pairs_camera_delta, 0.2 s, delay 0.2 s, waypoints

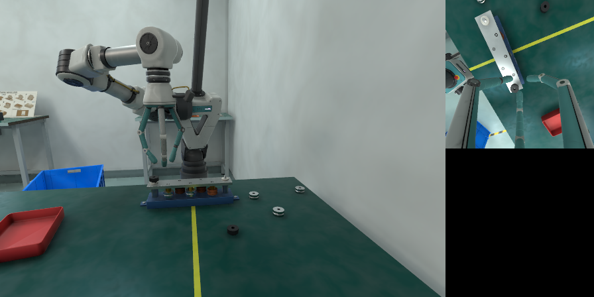R -162 31 659, 0 97 23, -68 17 -71, 37, tips 0 -25 199, 22 12 199, -22 13 199. Base. Camera 329, 0 -97 -24

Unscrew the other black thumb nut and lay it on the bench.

position x=-37 y=+41 z=+37 rotation rx=+0.7 ry=+34.0 rz=+8.6 thumb thumb_x=+0 thumb_y=+0 thumb_z=+0 index index_x=+0 index_y=+0 index_z=+0 middle middle_x=+0 middle_y=+0 middle_z=+0 | base forward=+0 left=+0 turn_left=+0.0
